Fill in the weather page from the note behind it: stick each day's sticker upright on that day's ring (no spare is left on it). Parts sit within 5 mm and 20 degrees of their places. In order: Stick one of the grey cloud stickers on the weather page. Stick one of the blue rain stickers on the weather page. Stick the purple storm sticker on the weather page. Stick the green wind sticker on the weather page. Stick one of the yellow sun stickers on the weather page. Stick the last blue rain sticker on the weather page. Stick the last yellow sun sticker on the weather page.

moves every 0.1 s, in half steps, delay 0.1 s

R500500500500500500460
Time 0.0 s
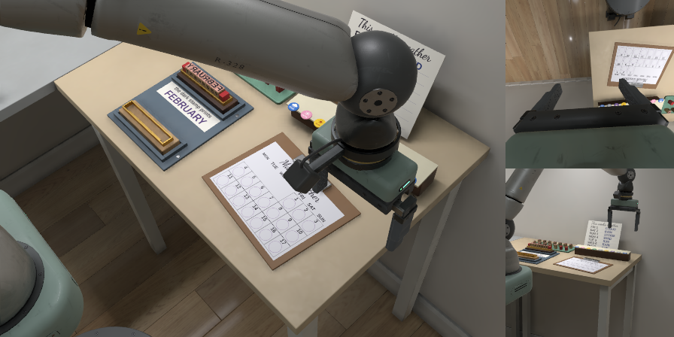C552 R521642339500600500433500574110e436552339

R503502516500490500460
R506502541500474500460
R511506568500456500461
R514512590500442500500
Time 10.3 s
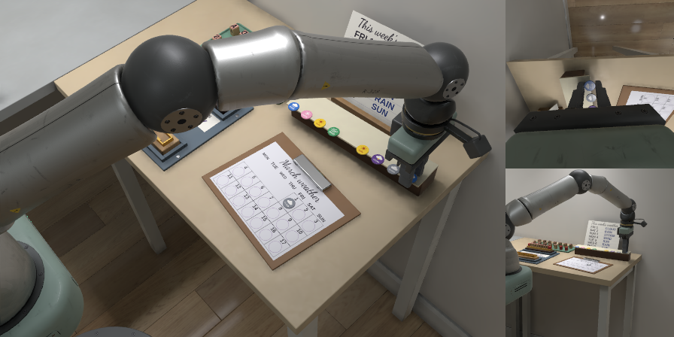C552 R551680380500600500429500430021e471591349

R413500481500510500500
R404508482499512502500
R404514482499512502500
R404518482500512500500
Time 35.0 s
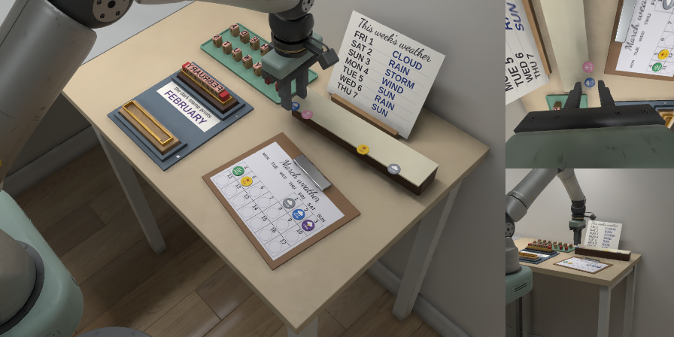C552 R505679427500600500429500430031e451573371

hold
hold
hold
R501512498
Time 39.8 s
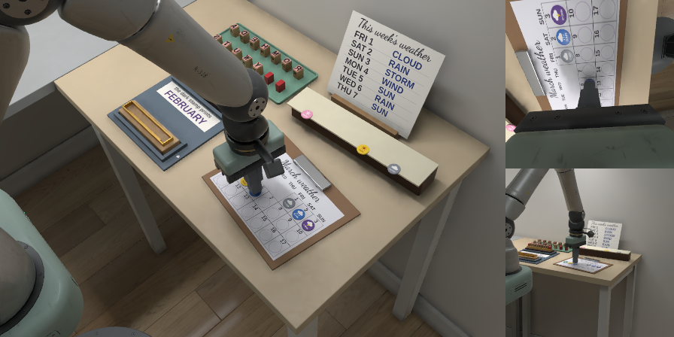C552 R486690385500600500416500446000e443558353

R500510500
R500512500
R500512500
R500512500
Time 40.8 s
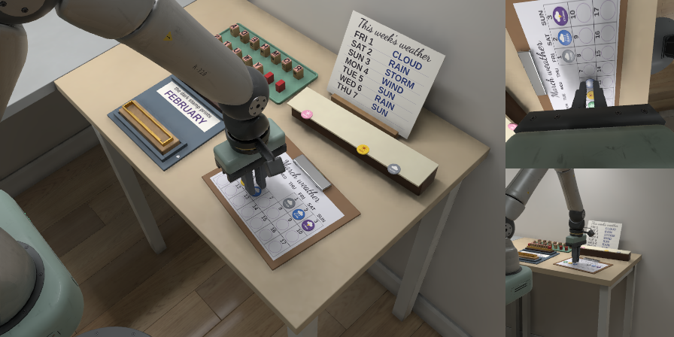C552 R486688386500600500416500445027e442558354

R582454521500490500500
R593464526500488500500
R599474528500488500500
R600484528500488500500
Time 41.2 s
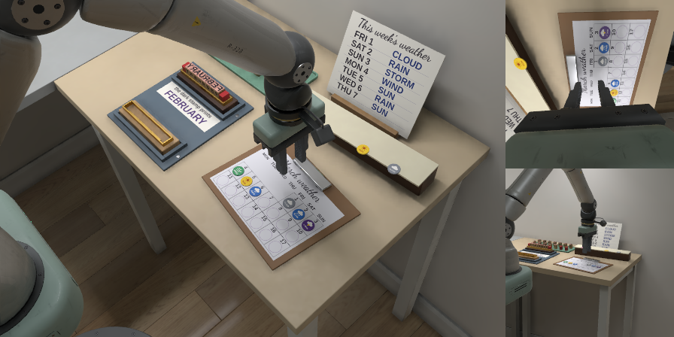C552 R505679390500600500421500439031e446561352

R602494529500488500500
R601502526500488500500
R589506524501490498500
R572508520501492498500
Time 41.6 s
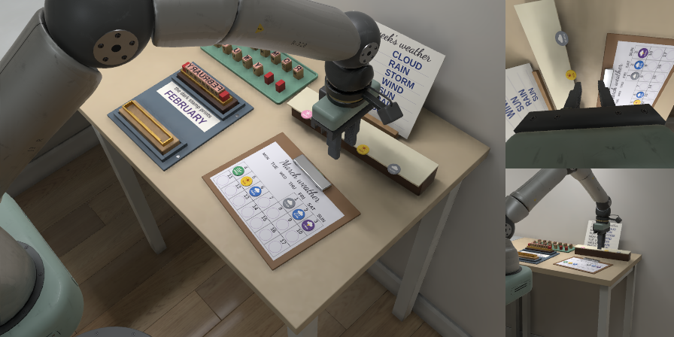C552 R527678396499600500427499432031e458573355

R540506513501494498500
hold
hold
R500500500
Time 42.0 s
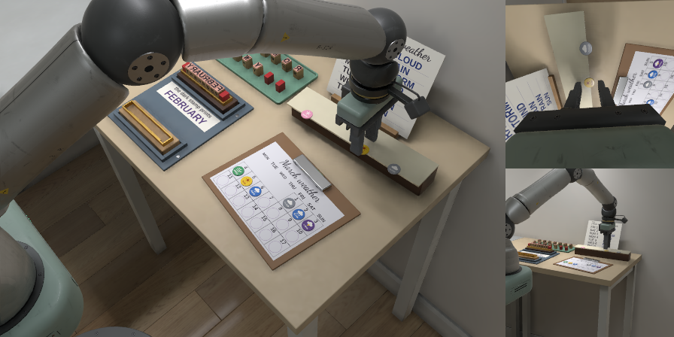C552 R534678398500600500429500429031e464581357

R502502501
R502514501
R501524503
R499518502
R500506500
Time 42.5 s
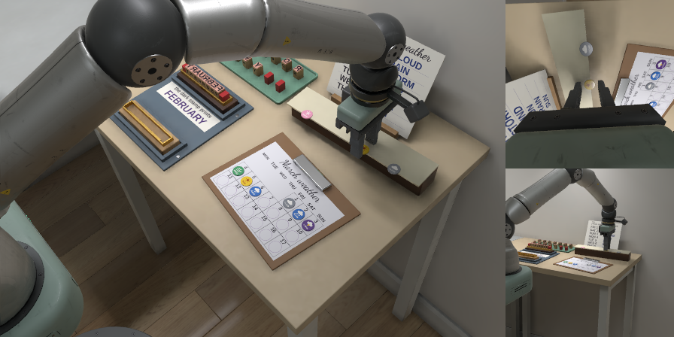C552 R534681398500600500429500429031e465583357

hold
R500500500500502500488
R500500500
R500500500500500500500
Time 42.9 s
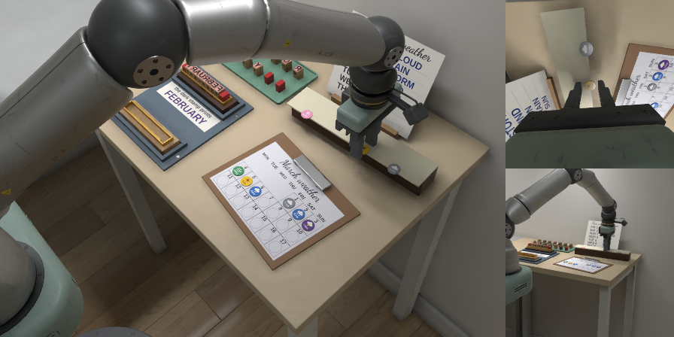C552 R534682398500600500429500430026e465583357

hold
hold
hold
R500490500
R494480498
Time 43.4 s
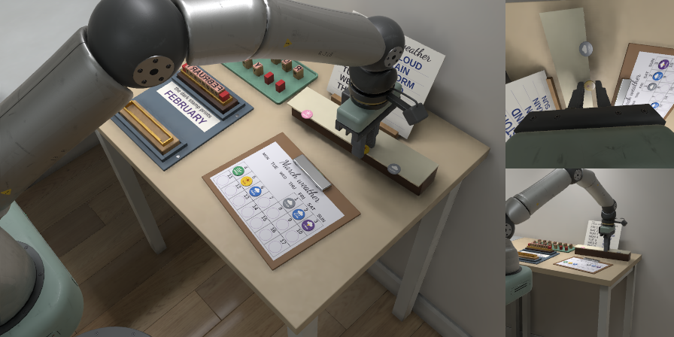C552 R534682398500600500429500430021e465583357

R467482486500504500500
R436492472500508500500
R418500463500510500500
R412508461500512500500
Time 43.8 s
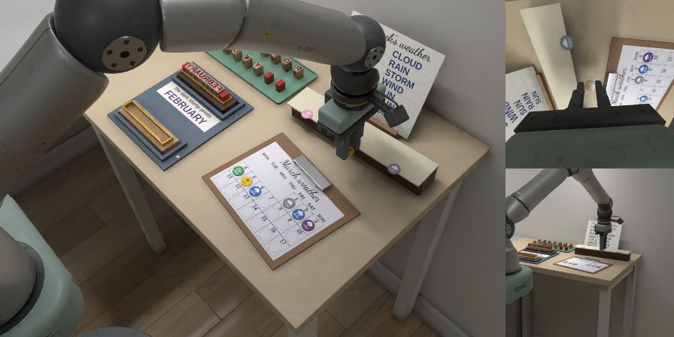C552 R525679394500600500426500433021e460575355

R408516460499512502500
R408520460499512502500
R410524461500512500500
R414528462500512500500
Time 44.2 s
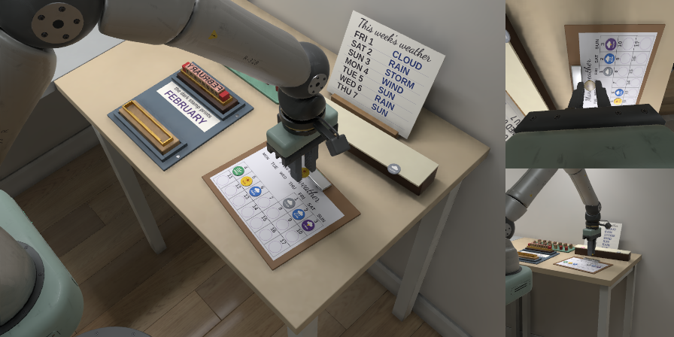C552 R505683386500600500420500440021e450563351

R425530466499510502500
R441528474499508502500
R467516486
R489504496500502500500
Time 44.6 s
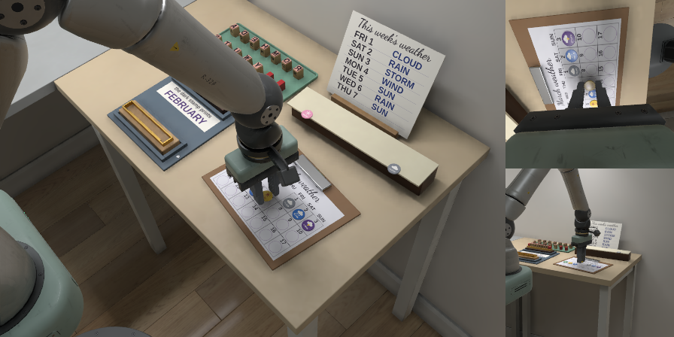C552 R490689379500600500416500446021e444558350

hold
hold
R502514501
R502524501
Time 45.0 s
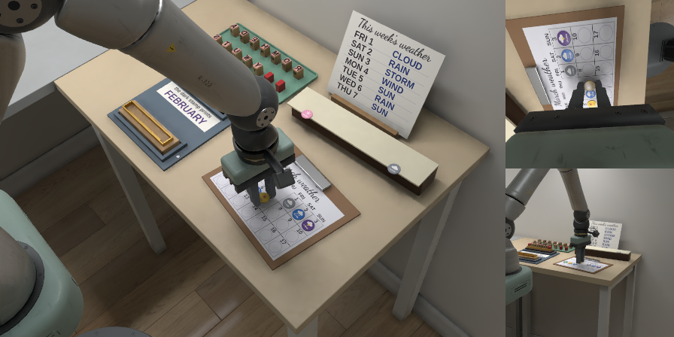C552 R489689379500600500416500446021e443558350

R500518500
R498506499500500500508
hold
hold
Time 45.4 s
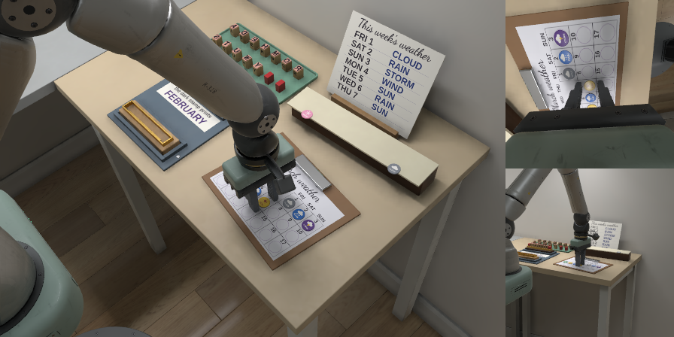C552 R489692379500600500416500446029e445560351

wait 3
R500494500
R500488500
R500488500
R500494500500500500471
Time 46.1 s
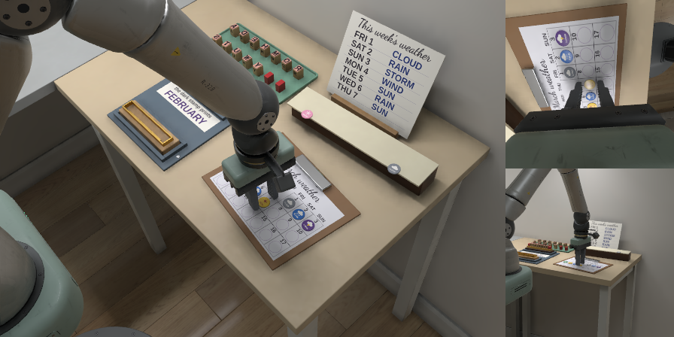C552 R489691379500600500416500446029e445559350

R500500500
R500506500
R500508500
R500510500
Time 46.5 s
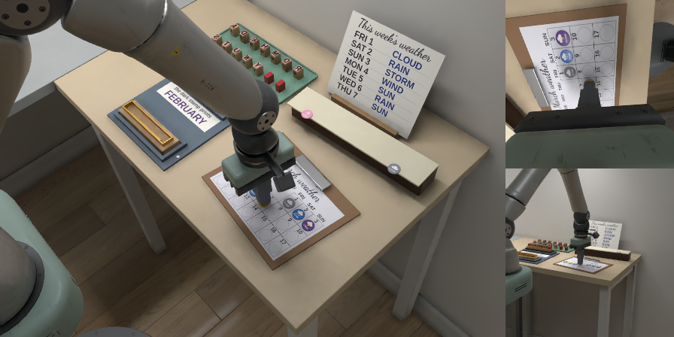C552 R489691379500600500416500446000e444559350

R500512500
R500512500
R500512500
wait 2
R500494500
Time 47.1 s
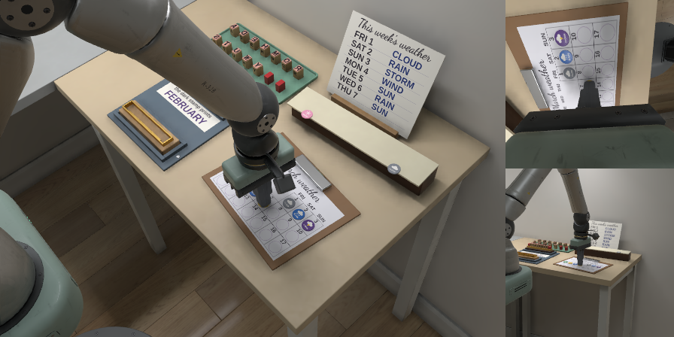C552 R489692379500600500416500446000e445559351

R500472500499500502540
R498444499500500500540
R497428497500500500540
R491422490500500500540
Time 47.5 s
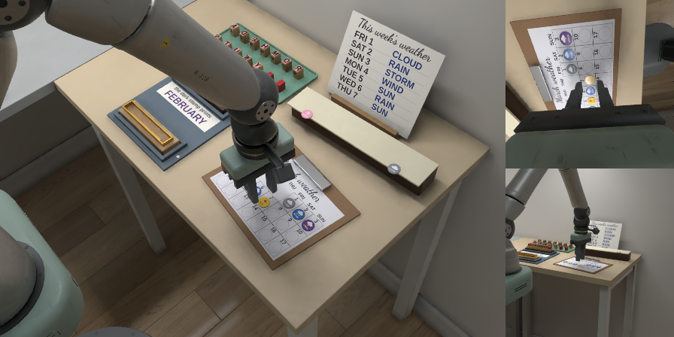C552 R489684379500600500416500446040e441556349

R488418487500500500540
R482418480500500500540
R477422477500500500530
R475436476
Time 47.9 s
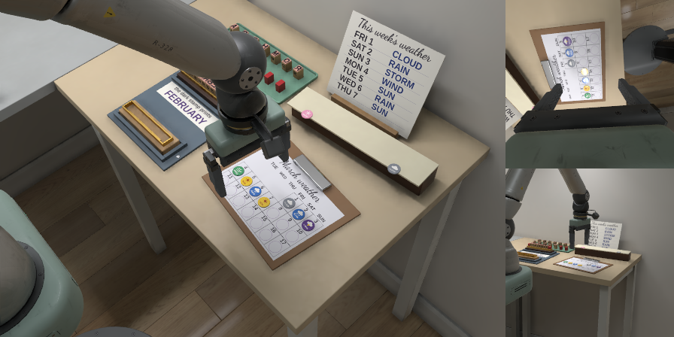C552 R486666376500600500416500446110e428548343

R480454480
R490478488
R497494497
hold
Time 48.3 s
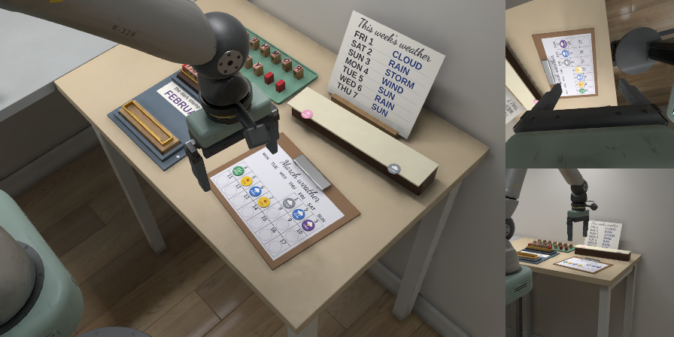C552 R482657372500600500416500446110e418543340

hold
hold
R500500500
hold
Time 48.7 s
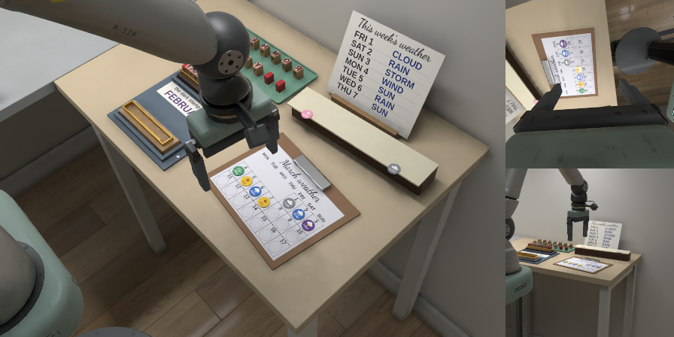C552 R482657372500600500416500446110e418543340

hold
hold
hold
hold
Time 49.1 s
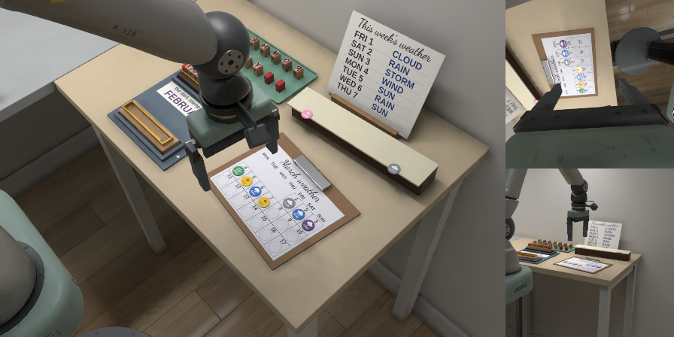C552 R482657372500600500416500446110e418543340

done
